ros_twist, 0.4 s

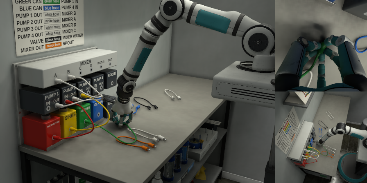R 682 -33 15, 28 -25 -93, -63 -78 2, 14, tips 0 -14 142, 23 -7 146, 8 11 143, -9 15 144, -16 -5 142. Base. Camera -118 1255 641, 46 -84 -29, -87 -49 3

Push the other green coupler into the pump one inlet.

twist: {linear: {x: -0.001, y: 0.000, z: 0.000}, angular: {x: -0.03, y: -0.07, z: 0.00}}
gripper: {position: 0.000}
thumb: {thumb_x: 0.000, thumb_y: 0.002, thumb_z: 0.000}
index: {index_x: -0.006, index_y: 0.003, index_z: -0.005}
middle: {middle_x: -0.001, middle_y: -0.003, middle_z: -0.004}
ring: {ring_x: 0.004, ring_y: -0.005, ring_z: -0.004}
little: {little_x: 0.005, little_y: 0.001, little_z: -0.006}
cmd_vel: {linear: {x: 0.000, y: 0.000}, angular: {z: 0.000}}
